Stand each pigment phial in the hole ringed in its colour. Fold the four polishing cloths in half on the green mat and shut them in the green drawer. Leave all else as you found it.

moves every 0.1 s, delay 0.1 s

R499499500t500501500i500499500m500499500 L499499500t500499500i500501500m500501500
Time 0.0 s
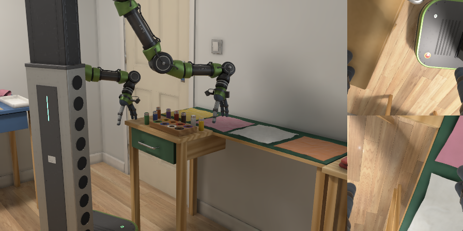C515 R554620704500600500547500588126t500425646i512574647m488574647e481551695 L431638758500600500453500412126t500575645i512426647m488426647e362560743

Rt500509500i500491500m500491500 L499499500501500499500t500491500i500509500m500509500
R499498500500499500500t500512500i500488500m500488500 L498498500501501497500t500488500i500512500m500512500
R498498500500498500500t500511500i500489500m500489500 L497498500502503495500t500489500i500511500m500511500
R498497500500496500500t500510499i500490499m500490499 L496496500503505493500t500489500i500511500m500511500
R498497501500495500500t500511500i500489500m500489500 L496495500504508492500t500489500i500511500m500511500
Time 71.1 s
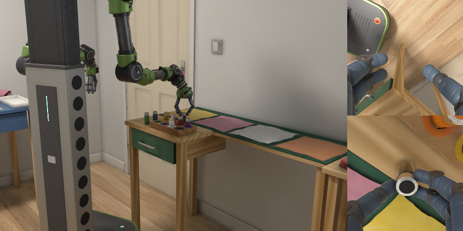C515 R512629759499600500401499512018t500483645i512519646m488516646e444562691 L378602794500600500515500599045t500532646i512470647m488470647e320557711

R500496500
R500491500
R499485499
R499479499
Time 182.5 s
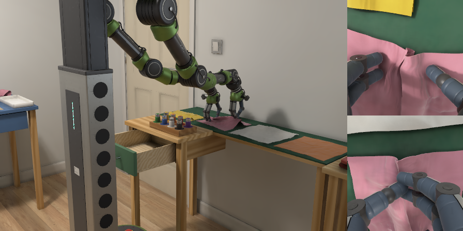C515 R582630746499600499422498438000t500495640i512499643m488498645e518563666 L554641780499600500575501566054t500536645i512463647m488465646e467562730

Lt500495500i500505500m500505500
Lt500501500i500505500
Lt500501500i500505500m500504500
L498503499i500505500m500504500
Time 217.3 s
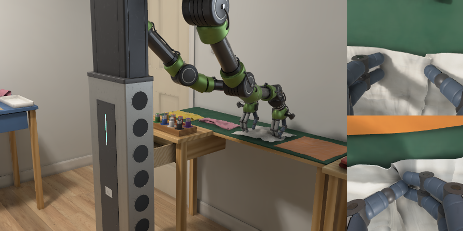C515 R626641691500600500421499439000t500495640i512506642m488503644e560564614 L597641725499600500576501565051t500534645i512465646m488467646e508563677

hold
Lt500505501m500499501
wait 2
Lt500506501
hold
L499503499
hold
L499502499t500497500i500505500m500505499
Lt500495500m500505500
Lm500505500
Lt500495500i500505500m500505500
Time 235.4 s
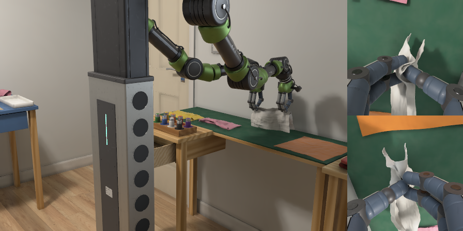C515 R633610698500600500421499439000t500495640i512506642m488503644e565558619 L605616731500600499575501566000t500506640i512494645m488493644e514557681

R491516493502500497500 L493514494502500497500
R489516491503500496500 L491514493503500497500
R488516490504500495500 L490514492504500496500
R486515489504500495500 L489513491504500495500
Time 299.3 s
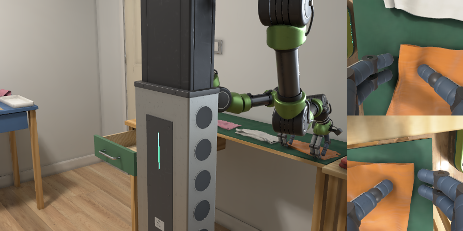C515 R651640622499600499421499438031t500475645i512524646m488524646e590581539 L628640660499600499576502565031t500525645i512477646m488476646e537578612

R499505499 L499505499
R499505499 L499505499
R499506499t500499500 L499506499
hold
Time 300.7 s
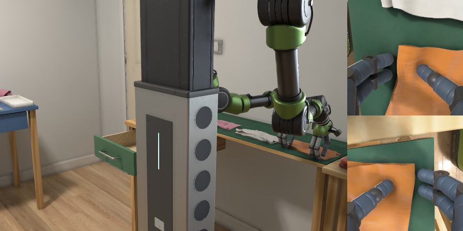C515 R651641622501600501421501439031t500476645i512524646m488524646e590581539 L628641661501600501576499565030t500524645i512477646m488476646e537578611

R499504499t500505500i500496500m500496500 Lt500495500i500504500m500504500
Rt500505500i500496500m500496500 Lt500499500i500506500m500506500
Rt500499500i500496500m500496500
Rt500499500i500496500m500496500 Li500506500m500505500
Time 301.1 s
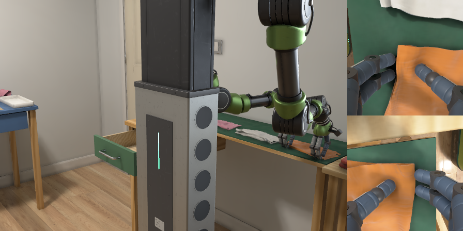C515 R651641623501600501421501438023t500479646i512520646m488519646e590581539 L628641661501600501576499565024t500521646i512480647m488481647e537578611

R497505498i500496500m500496500 Li500506500m500506500
Ri500496500m500496500 Li500507500m500506500
R498505498i500496500m500496500 Li500507499
Ri500496500m500495500 Li500508499m500506499
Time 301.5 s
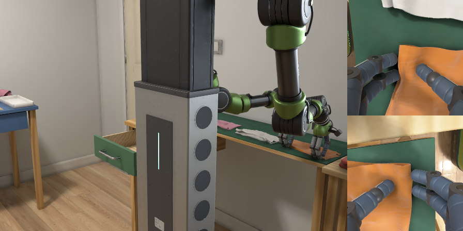C515 R651641623501600501421501438021t500477645i512515646m488515646e590581539 L628641660501600500576499566021t500523646i512482648m488487647e537578611

Ri500496500 Lm500506500
Rt500499500i500496500m500495500 L498504499i500507499
Ri500495500m500495500 Li500506500m500505500
Ri500495500m500494500 L498504498i500505500m500506500
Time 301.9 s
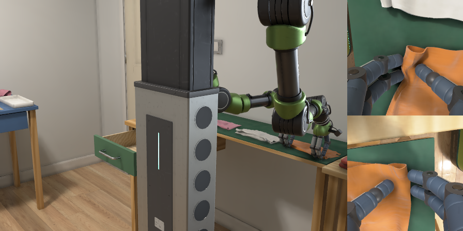C515 R651641622500600501421501438019t500476645i512511646m488514647e590581539 L628641661501600501576499565014t500522646i512489647m488493647e537578611

Ri500495500 L498505499i500505500m500506500
Ri500495500m500494500 Li500506500m500506500
Ri500495500m500494499 Li500506500m500504499
R500504500i500495500m500493499 Li500506500
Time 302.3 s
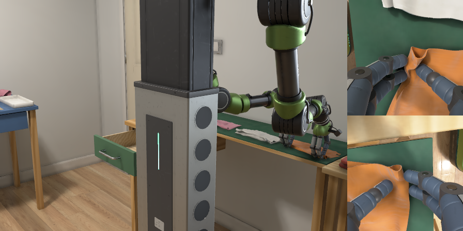C515 R651641622500600500421500438016t500475645i512506647m488511647e590581539 L628641660501600500576499565010t500523646i512495647m488497648e536578611

Ri500494499 Lt500487496i500508496m500511495
Ri500495499 Lt500475490i500515491m500518490
Rm500495500 Lt500468483i500521486m500524485
Rm500495500 L498504498t500472485m500520487
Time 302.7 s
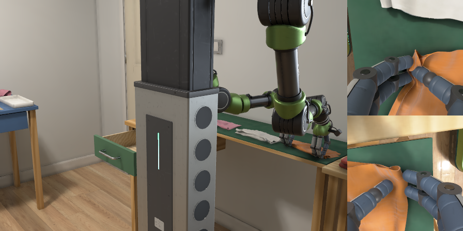C515 R651641622500600500421500438013t500476645i512506647m488506646e590581539 L628641661501600500576499565000t500516644i512502644m488504645e537578611

Lm500519488
R500503499t500506499i500493497m500496498 L498504498t500474486
Rt500518493i500484492m500488493 L499505498
Rt500529487i500477487m500481488
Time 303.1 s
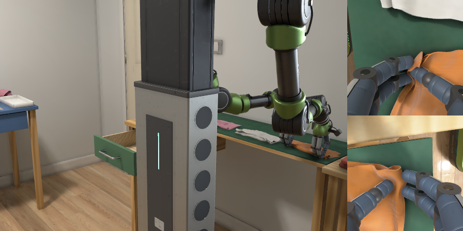C515 R651641622500600500421500438008t500477645i512503646m488501646e590581539 L628641661501600501576499565000t500515643i512502644m488504644e537578611

R499503499t500528486i500479487m500481488 L498505498
R499503499i500483490m500483490
L498504498
R499504499
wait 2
L498505498i500517489
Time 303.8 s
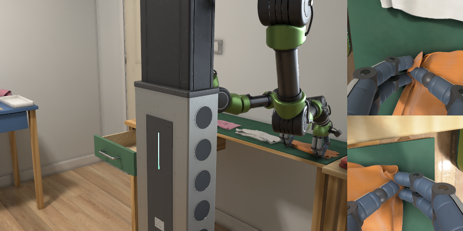C515 R651642622500600500421501438000t500484642i512495643m488497643e590581539 L628641661501600501576499565000t500515643i512502644m488504644e536578611

hold
hold
R499505499
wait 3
R499503499 L499503498
R499500499 L499501499
R500496499 L499497499
R501490500 L500491499
R502484501 L500485500
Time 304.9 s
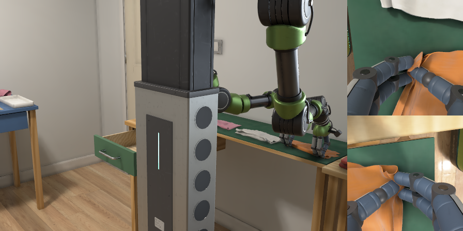C515 R651641623500600500421500438000t500484642i512495643m488497643e590581539 L628641661501600500576499565000t500515643i512502644m488504644e537578611

R502478502 L501479500
R503475502501500499500 L501476501501500499500
R503475503 L501476501
R504475503502500498500 L501476501502500499500
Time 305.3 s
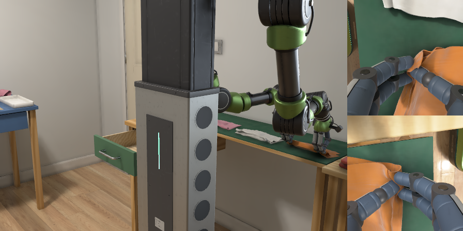C515 R652636623500600500421500438000t500484642i512495643m488497643e590580539 L628636661501600500576499565000t500515643i512502644m488504644e537578611

R505475504 L501476501502500499500
R506475504502500498500 L501476500502500498500
R506475504 L500475500
R505476504501500498500 L501475500501500498500
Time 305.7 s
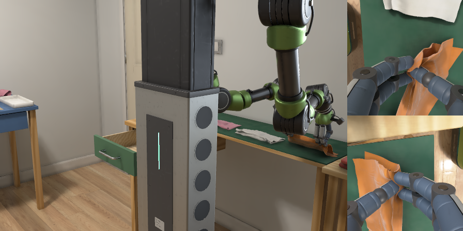C515 R653628625502600502421503438000t500484642i512495643m488497643e591580540 L629629661502600502576497565000t500515643i512502644m488504644e536578611

R505476504501500498500 L501475500501500498500
R505476505502500498500 L501476501
R505476505502500498500 L501476501502500498500
R505476505502500498500 L501476501
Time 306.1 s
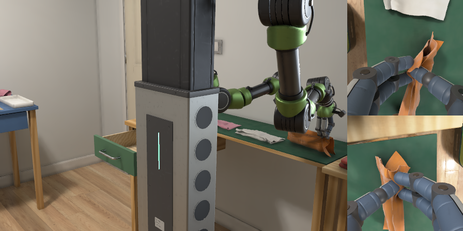C515 R655621626504600503421505438000t500484642i512495643m488497643e592579542 L630621661504600503575495565000t500515643i512502644m488504644e536578611

R505476504 L500476500502500498500
R505478504501500498500 L500478500
R504481503501500498500 L500481500
R503485502 L500485500501500499500
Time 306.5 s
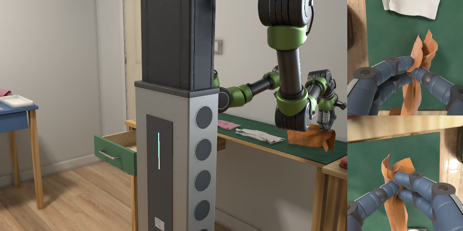C515 R657613628506600505422508438000t500484642i512495643m488497643e593578543 L630614662506600505575492565000t500515643i512502644m488504644e537578611

R502490502501500499500 L500489500
R501494501
R500497500 L500496499
hold
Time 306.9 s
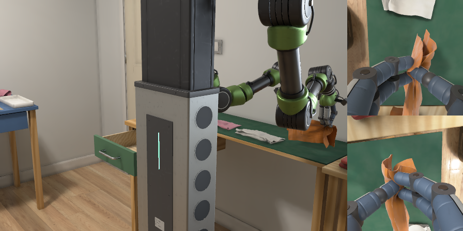C515 R658610629507600506422509438000t500484642i512495643m488497643e594578544 L630610662507600506575491565000t500515643i512502644m488504644e537578611

hold
R499499499
hold
hold
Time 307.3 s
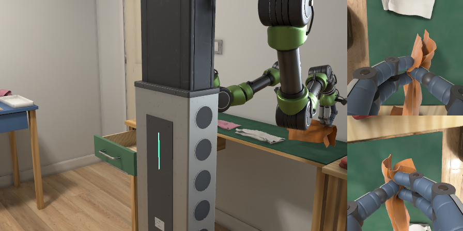C515 R658610629507600506422510438000t500484642i512495643m488497643e594578544 L630610662507600506575491565000t500515643i512502644m488504644e538578611

hold
hold
hold
hold
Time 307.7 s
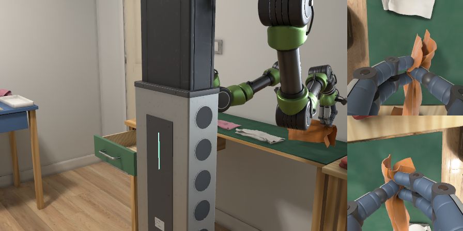C515 R658610629507600506422510438000t500484642i512495643m488497643e594578544 L630610662507600506575491565000t500515643i512502644m488504644e538578611

hold
hold
hold
hold
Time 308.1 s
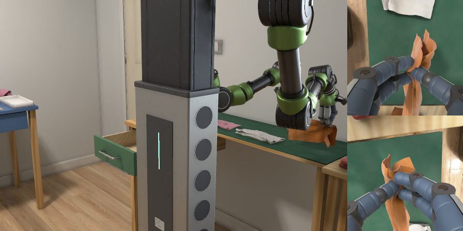C515 R658610629507600506422510438000t500484642i512495643m488497643e594578544 L630610662507600506575491565000t500515643i512502644m488504644e538578611

hold
R499499499
R497499497 L497499497
R494498494 L494498495
R487497489 L487497489
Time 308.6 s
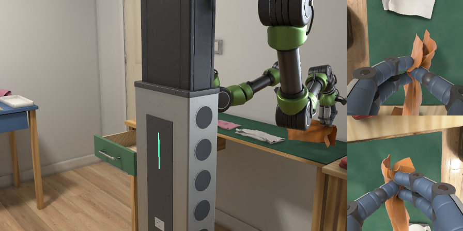C515 R658610628507600506422510438000t500484642i512495643m488497643e594578544 L630610662507600506575491565000t500515643i512502644m488504644e537578611

R481495484501500499500 L481496484501499499500
R474494478 L474494478
R469493473 L470493473
R466493470501500499500 L466492470501500499500
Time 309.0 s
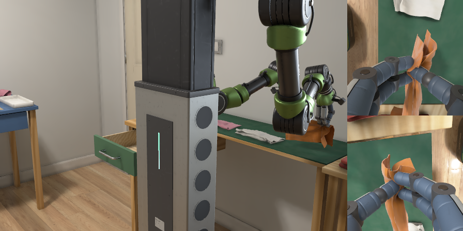C515 R652608623508599507422511439000t500484642i512495643m488497643e590580540 L624608657508599507575490566000t500515643i512502644m488504644e533580608

R464493468 L464492468
R464493467500500499500 L463492468501500499500
R463492467500500499500 L463492467
R463492467500500499500 L463493467501500499500
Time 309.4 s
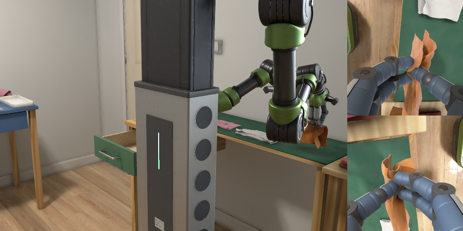C515 R641606614509599508422512439000t500484642i512495643m488497643e583584530 L613606647509599508575488565000t500515643i512502644m488504644e522585602

R463492467501500499500 L463493468501500499500
R463492467501500499500 L463492467
R463492468501500499500 L463492468500500499500
R463492468 L463492468500500499500
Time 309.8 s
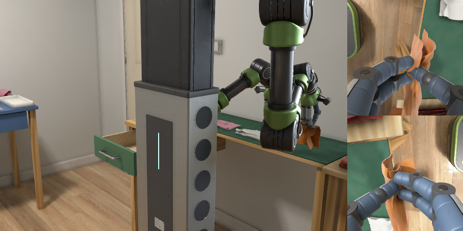C515 R630604603511599509422514439000t500484642i512495643m488497643e576587519 L602604637510599509574486565000t500515643i512502644m488504644e510587597

R463492467500500499500 L462492468501500499500
R463492467 L463492468501500499500
R463492467501500499500 L463492467501500499500
R463492468 L463492468
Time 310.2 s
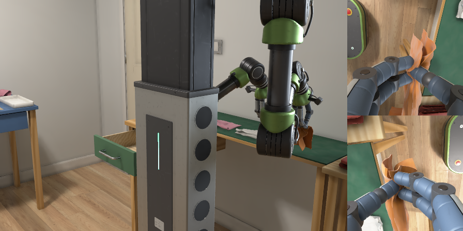C515 R618601593512599510422515439000t500484642i512495643m488497643e570588507 L591601627512599510574484565000t500515643i512502644m488504644e497588593

R465493469501500499500 L464493469501500499500
R468493472 L468493472
R472495475 L472495476500500499500
R479496481 L479496482500500499500
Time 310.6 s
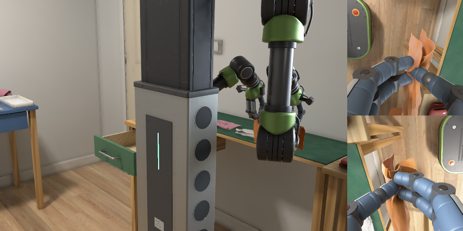C515 R608599584513599511423517439000t500484642i512495643m488497643e567586494 L580599617513599511574483565000t500515643i512502644m488504644e484586591

R486497487500500500500 L485497488
R492498493 L492498493
hold
hold
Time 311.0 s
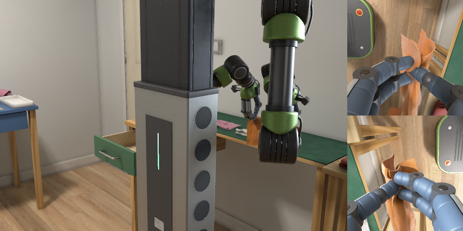C515 R603598580513599511423517439000t500484642i512495643m488497643e566585488 L575598614514598511574482565000t500515643i512502644m488504644e478585592

hold
hold
hold
hold
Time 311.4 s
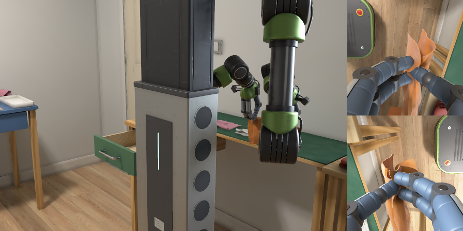C515 R603598580513599511423517439000t500484642i512495643m488497643e566585488 L575598613514598511574482565000t500515643i512502644m488504644e478585592

L500500500
hold
hold
B500501500
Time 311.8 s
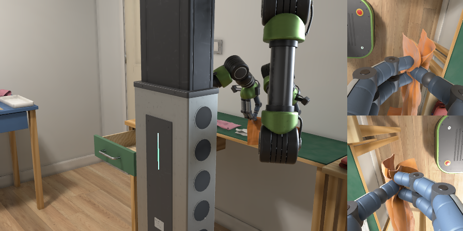C515 R603598580513599511423517439000t500484642i512495643m488497643e566585488 L575598614514598511574482565000t500515643i512502644m488504644e478585592

B499505500
B499511500
B498518499
B497524499
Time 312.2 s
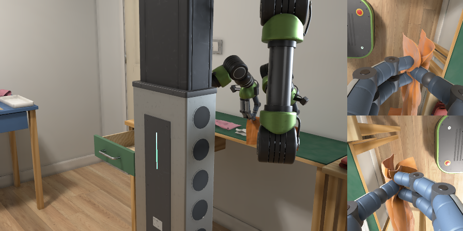C515 R601598581513599511423517439000t500484642i512495643m488497643e565585489 L574598615513598511574482565000t500515643i512502644m488504644e476585594

B496530499
B495536500
B495542499
B494547499
